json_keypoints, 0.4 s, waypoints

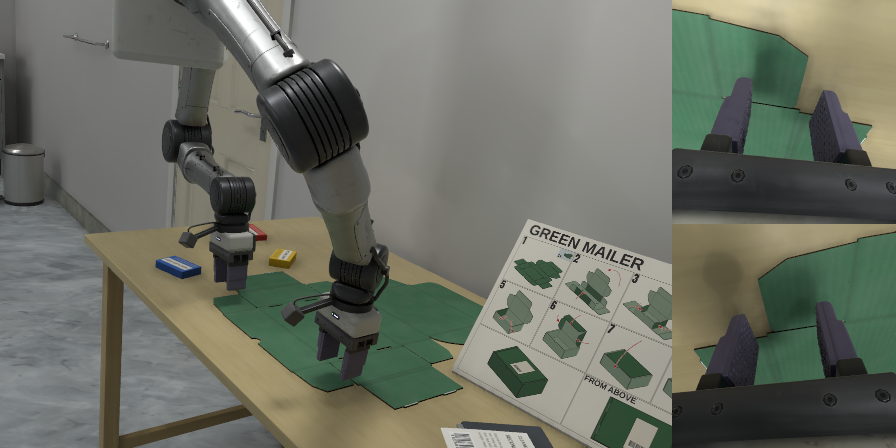R 313 -309 43, -5 7 -100, -56 83 8, 50. L 121 11 44, 4 -8 -100, -46 88 -9, 50. Base. Camera 159 -1278 542, 12 96 -27, 99 -9 11
{"right": {"points": [318.8, -317.6, 163.0, 332.6, -338.0, 40.4, 293.8, -280.3, 46.3]}, "left": {"points": [115.7, 19.8, 163.1, 104.9, 41.5, 40.5, 137.2, -19.9, 46.6]}, "base": [0.0, 0.0, 0.000]}

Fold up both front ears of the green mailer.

{"right": {"points": [318.8, -317.6, 141.0, 332.5, -338.0, 18.4, 293.8, -280.3, 24.3]}, "left": {"points": [117.3, 15.7, 141.1, 106.5, 37.3, 18.5, 138.8, -24.1, 24.6]}, "base": [-0.1, 0.2, 0.000]}
